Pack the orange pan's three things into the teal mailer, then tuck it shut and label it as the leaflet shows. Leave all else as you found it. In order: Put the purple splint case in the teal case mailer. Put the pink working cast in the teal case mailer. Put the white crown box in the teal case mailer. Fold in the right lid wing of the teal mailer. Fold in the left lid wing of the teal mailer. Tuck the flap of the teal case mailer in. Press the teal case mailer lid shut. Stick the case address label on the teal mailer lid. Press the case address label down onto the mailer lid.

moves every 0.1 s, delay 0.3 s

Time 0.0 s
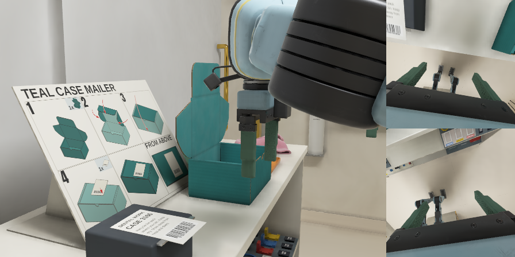C509 R603539468500600500546500589110e680478481 L526543402500600500545500589110e528499325

hold
L504500491
L509500477
L513500463
L516500456
L517500457
L515500463e498498465
L510500475
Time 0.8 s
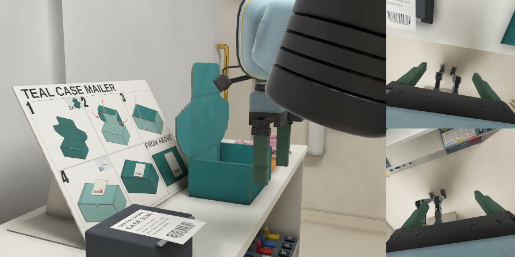C509 R603539468500600500546501589110e680478481 L530543391500600500545500589110e525499317

L504500489
L500500498
hold
hold
B500499501
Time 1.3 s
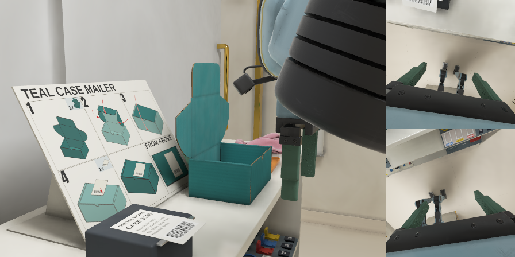C509 R603539468500600500546501589110e680478481 L535543377500600501545499589110e524499301

B501495502
B503489504
B504483506
B505478508
B506474509
B508470511
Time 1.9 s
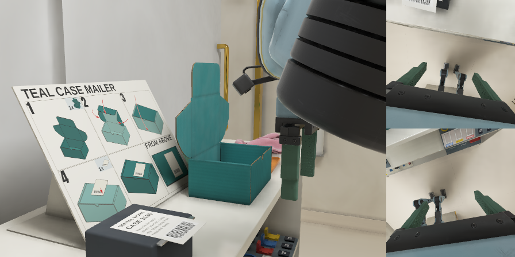C509 R602539469500600500546500589110e679478483 L535543378501600500545499589110e525499303

B509467512
B509465512
B508464513
B509464513
B509464513
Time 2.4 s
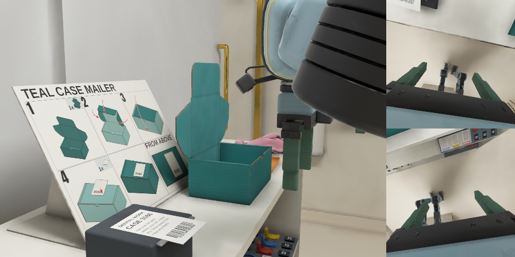C509 R601539483500600500542500591110e678478499 L538543389501600500541500591110e530499313

B509465513
B508468512
B507472511
B506475509
B505479507
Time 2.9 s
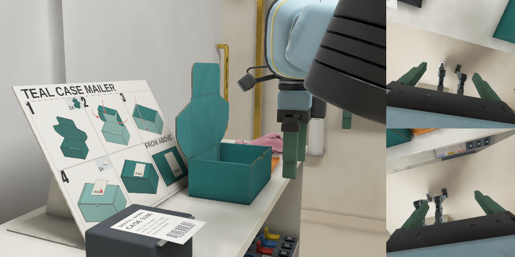C509 R599539500500600500538501593110e675478519 L540543403500600500537500593110e536499327

B504484506
B502490504
B501495502
hold
hold
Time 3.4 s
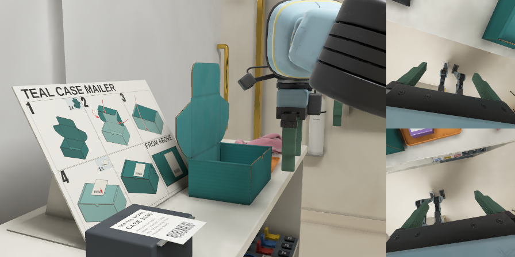C509 R597539511500600499535501594110e672478533 L542543412500600500534500594110e540499336

hold
hold
hold
hold
R500500502500501500500
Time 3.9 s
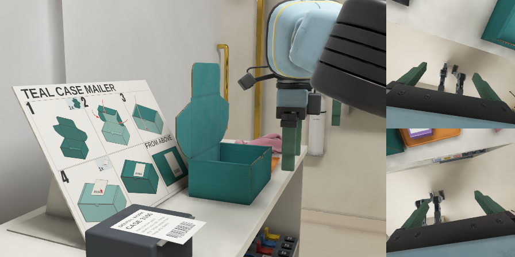C509 R597539512500600500534501594110e672478534 L542543413500600500533500594110e540499336

R501499504499502501500
R502498506499503502500
R503498509499504502500
R503498511498505502500e511507502
R504498513497506502500e513508502
R505498514497507503500e514512504
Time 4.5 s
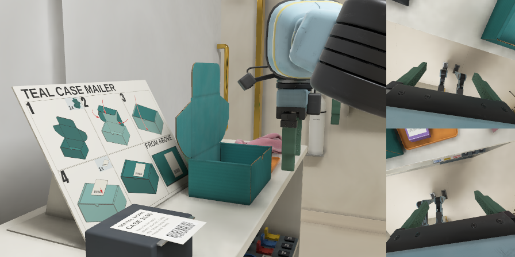C509 R598539514498600499538502593110e673480535 L542543413500600500533500594110e540499337

R505499515497507504500e515515505
R505501516496508504500e515517505
R506502517495508504500e515521506
R505503516494508504500e514522506
R504504515494508504500e512526507
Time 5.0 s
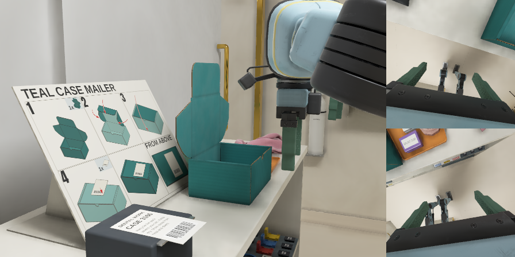C509 R600538522492599493548510587110e680486537 L542543413500600500533500594110e540499337

R503506514493507503500e510527507
R502508513492507503500e507529507
R500510511492506503500e504530507
R497512508492505503500e499534508
R493513505492504503500e495534508
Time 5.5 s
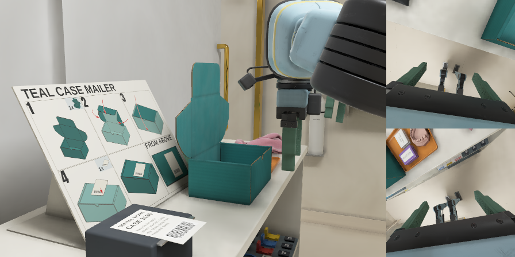C509 R602540530483597483559524577110e688499541 L542543413501600500533500594110e540499337

R490514501491503502500e492531507
R487513498491501501500
R484513495492499501500e481532508
R480512492493498501500e477528507
R477510489494497500500e472522506
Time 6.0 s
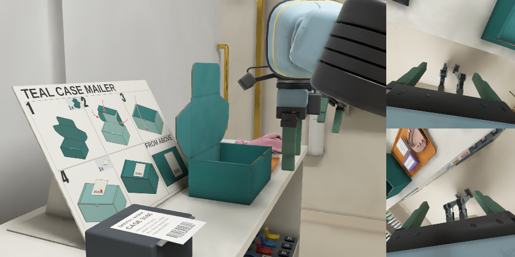C509 R599547533476592469564539566110e687516545 L542543413501600500533500594110e540499337

R474507485495496499500e467519505
R473505483497495499500e465517503
R473504482498494499500e463511502
R473501481500493499500e464504501
R473498480502493498500e460501499
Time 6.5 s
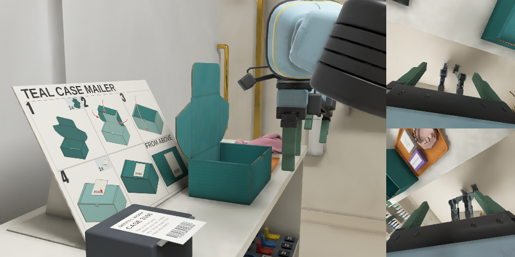C509 R588552528479588457561547564110e673530548 L542543413500600500533500594110e540499337

R474496481504493498500e463495498
R476497482505493498500e465491497
R477495485507493498500e467487496
R479494487508494498500e468486494
R481493490509494498500e473482494
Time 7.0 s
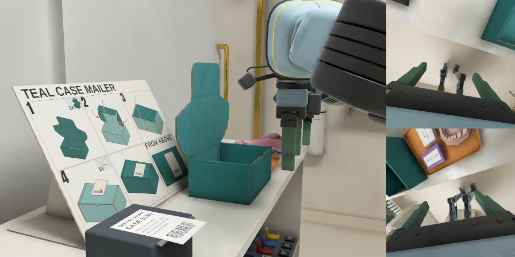C509 R573553517488589457553543573110e652533548 L542543413501600500533500594110e540498337

R483493493510494498500e474481493
R485493496510495499500e479480493
R486492498510496499500e483479493
R488492500511497499500e484480493
R489492501511497499500e484484492
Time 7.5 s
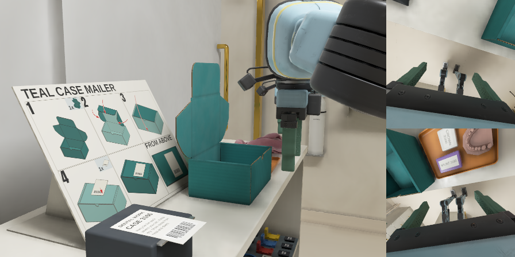C509 R563549512496596471545528585110e636524545 L542543413500600500533500594110e540499337

R491491502509498499500e488483493 Le500500500
R492491503508499499500e491481493
R494493503508499500500e492485494
R495493503507498500500e494489495
R496494503505499500500e496490496
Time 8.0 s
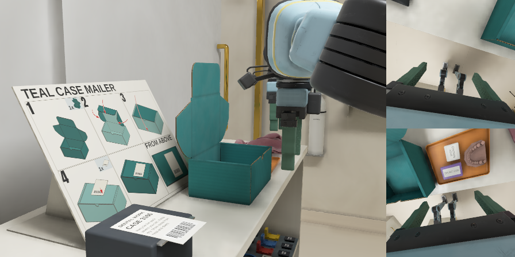C509 R557545512499599488541511591110e627514540 L542543413500600500533500594110e540498337

R497496502504500499500e498493497
R498496501503500500500e497493497
hold
hold
hold
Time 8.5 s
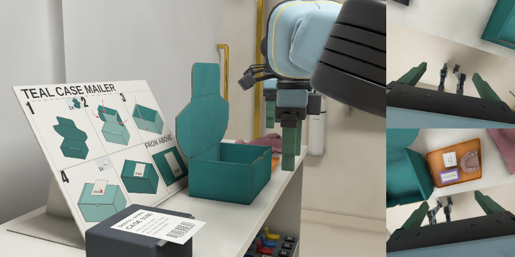C509 R554542513500600498539502592110e624507538 L542543413501600500533500594110e540499337

R496514503500499500475
R492529505
R488539507500499500500
R488543507500499500500
R491544505500499500500
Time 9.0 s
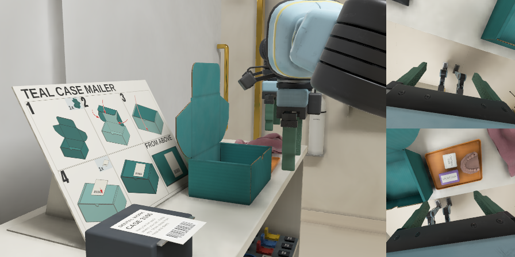C509 R553546514500600500539500592099e624508538 L542543413500600500533500594110e540499337

R494541503500499500500e499514501
R497533502
R499524500
R500513500
R500504500
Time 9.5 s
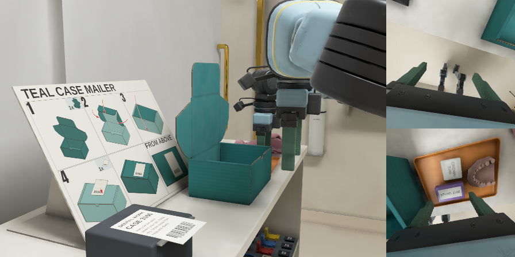C509 R549566517500600500537500593085e622517538 L542543413500600500533500594110e540499337

hold
R500500500500500500460
R500500500500500500460
R500500500500500500460
R500500500500500500460
R500500500500500500490
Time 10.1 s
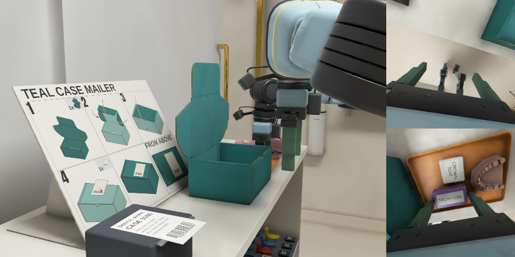C509 R549573517500600500537500593085e622520538 L542543413500600500533500594110e540499337

R500500500500500500490
R500500500500500500490
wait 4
R500483500
R501467500500499500500
R500461500500494500500
R500464500500489500500
R500468499500486500500
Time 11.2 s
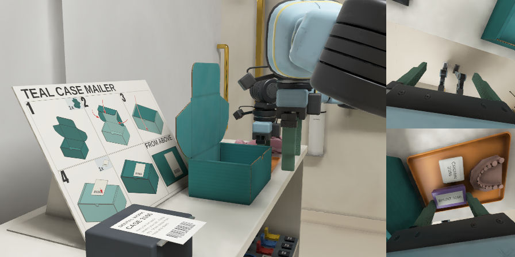C509 R549572517500600500537500593071e622519538 L542543413500600500533500594110e540499337

R500474499500483500500e497486496 Le500500501
R498478497501481499500
R497479495501482499500
R495482491500482500500
R493486489500482500500
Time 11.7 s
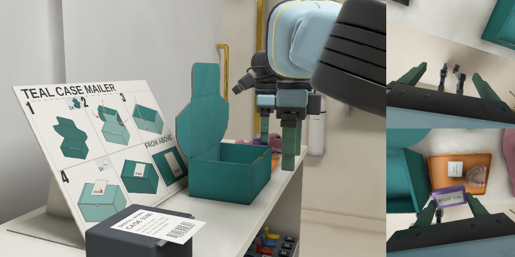C509 R548552517500600500517500599071e621512537 L542543413500600500533500594110e540499337

R491489487500482500500
R490492485500482500500
R490495485500482500500
R489497485500482500500
R489499484500482500500e489495490
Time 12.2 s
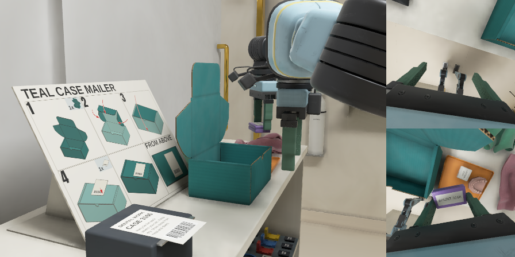C509 R545543512500600500482500598071e616508533 L542543413500600500533500594110e540499337

R489500484500481500500
R490500484500482500500
R489501484500482500500
R489500483500482500500
R489500483500482500500
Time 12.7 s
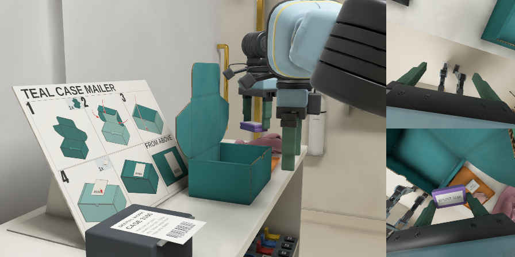C509 R539542503500600500450500586071e610506527 L542543413500600500533500594110e540498337

R488500483500482500500
R488500482500482500500
R488500480500482500500
R487501479500482500500
R484505477500485500500
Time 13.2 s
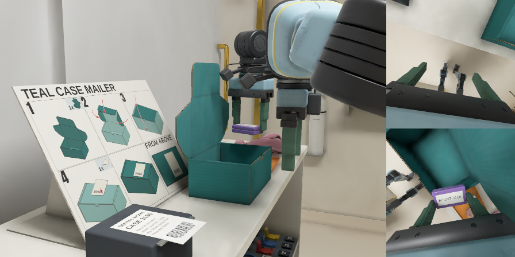C509 R533542494500600500424500565071e602506521 L542543413500600500533500594110e540499337

R483509476500490500500e485500479
R488511483500495500500
R494510492
R499507498
hold
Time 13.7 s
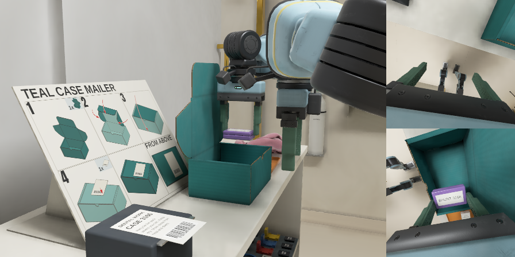C509 R526544483500600500408500540071e594506511 L542543413500600500533500594110e540499337

R500500500
hold
hold
hold
R500517500
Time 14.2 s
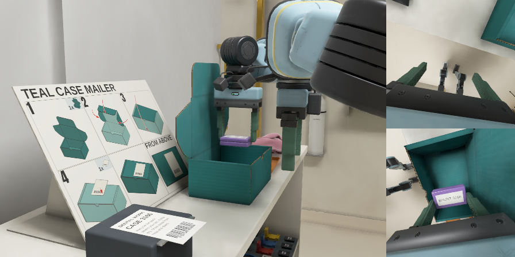C509 R524547480500600500408500539071e593508510 L542543413500600500533500594110e540499337

R500535500500501500500
R501548501
R500549501500501500500e502522507
R500541500500501500500
R500528500
R500516500
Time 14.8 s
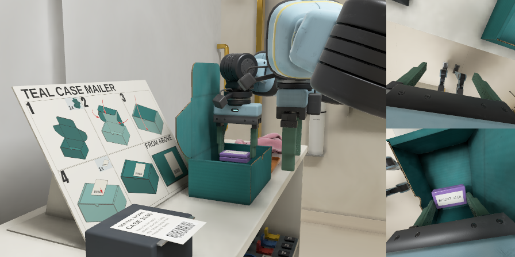C509 R524557480500600500408500540071e593515512 L542543413500600500533500594110e540499337

hold
hold
R500500500500500500510
R500500500500500500508
hold
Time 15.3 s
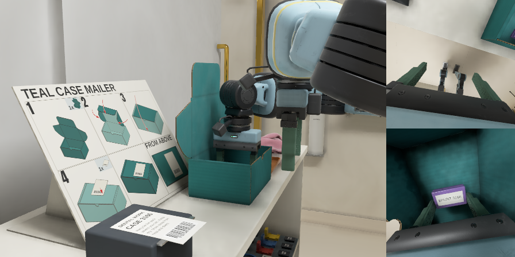C509 R524573481500600500409500541071e594521513 L542543413500600500533500594110e540498337

R500500500
hold
hold
R500484500
R501466500
R502453503
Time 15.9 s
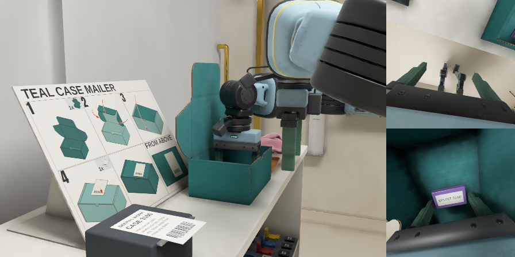C509 R524573481500600500409500541079e594521513 L542543413500600500533500594110e540498337

R506453509500499500505
R514461522500498500500e513479513 Le500500501
R521476534500498499500e522487524
R526488543500498499500e527496530
R528496546500498500500e530500532
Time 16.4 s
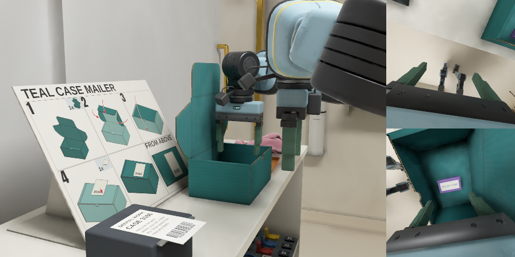C509 R526553483499600500408499540084e595513513 L542543413500600500533500594110e540498337

R528500546500498500500
R527499545500498500500
R526501546500498499500
R524500547500498499500
R517500549500498500500e525501515
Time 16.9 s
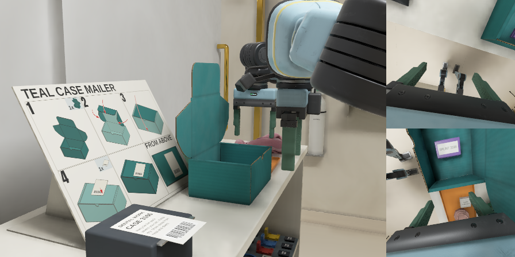C509 R540549507500600500407500536084e610510529 L542543413500600500533500594110e540498337

R509501549500498500500e516499509
R500508545e507503504
R495517537e499507501
R494518522e498507501
R497515508e500505501
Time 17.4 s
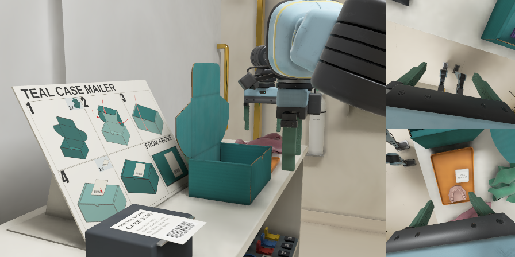C509 R550549533500600500406500533084e623512538 L542543413500600500533500594110e540498337

R499507500
hold
hold
hold
R500512501
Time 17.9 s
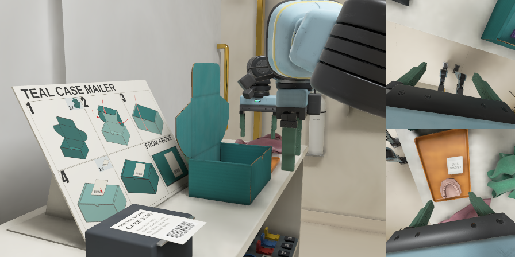C509 R548556541500600500406500533084e623515539 L542543413500600500533500594110e540499337

R501525502
R501534502
R500534501
R500528500
R500521500
R500511500
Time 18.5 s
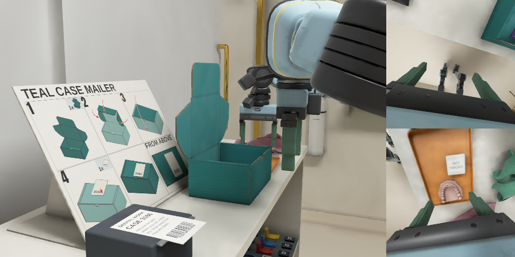C509 R548565541500600500406500533084e624519540 L542543413500600500533500594110e540499337

hold
hold
R500500500500500500460
R500500500499500500460
R500500500499500500460
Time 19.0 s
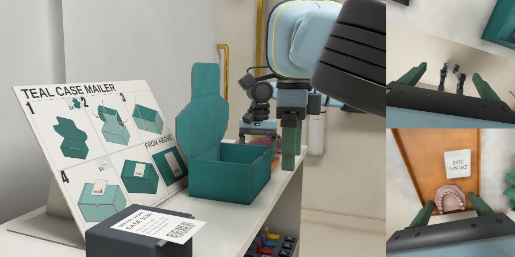C509 R549575541500600501406500533084e625523540 L542543413500600500533500594110e540499337

R500500500500500500460
R500500500500500500490
R500500500500500500490
R500500500500500500490
hold
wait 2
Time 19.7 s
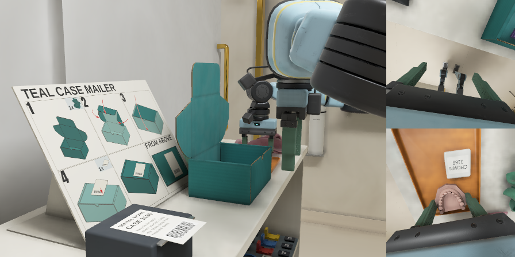C509 R549575541500600500406500533067e625523540 L542543413500600500533500594110e540499337

hold
R500484500
R500467500e497484498
R500454500501501500500e496478497
R501450499e496478497
R502449497500501500500e494478495
R502448492500501500500
R504457480500501500500
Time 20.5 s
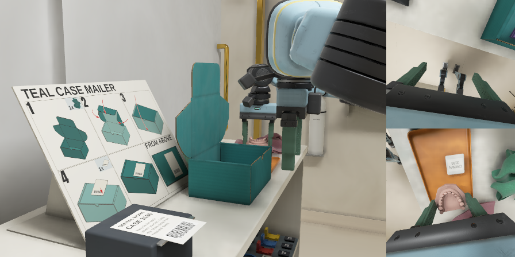C509 R548560541500600500406500533067e624517539 L542544413501600500533500594110e540498336

R505468469500501500500e499478495
R500483459500501500500e497482494
R493495453500501500500e488491491
R486500450500501499500e479495486
R480501451
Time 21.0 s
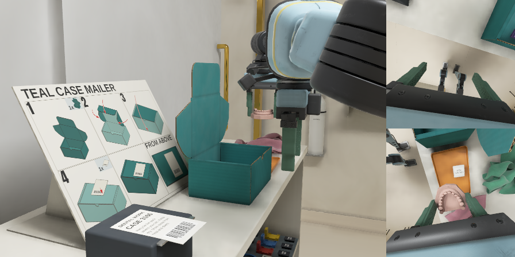C509 R550537531499600500406499535067e623506537 L542543413501600500533500594110e540499337

R477500453500502500500
R475500455
R474500455e471495472
R474500455500501501500e473494470
R475500455e474495468
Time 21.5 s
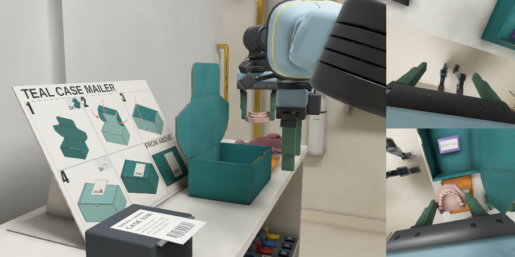C509 R540537505501600501407500538067e612503528 L542543413500600500533500594110e540499337

R475501455500501500500e474496464
R475503455499501500500
R475508456
R479518463500501501500
R484525472
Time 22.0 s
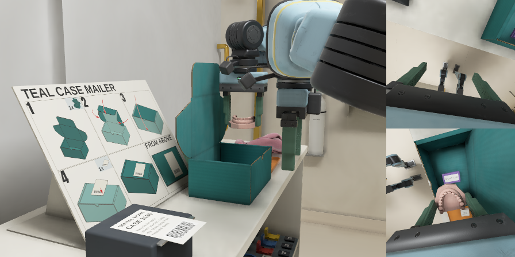C509 R528538483500600501408500539067e596500511 L542543413500600500533500594110e540498337

R491522485
R497515494
R499507499
hold
hold
